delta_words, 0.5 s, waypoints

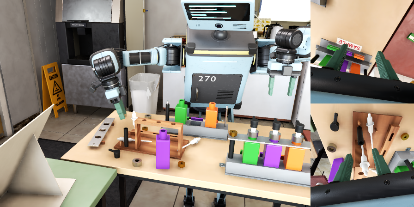R -133 420 1035, 30 96 1, -1 0 100, 42. L 493 325 1027, 0 100 0, 99 0 -12, 62. Base. Camera 576, 0 34 94, 100 0 0

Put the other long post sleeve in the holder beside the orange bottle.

R left 9 down 19 near 1 tipright 1 L right 0 B500500500
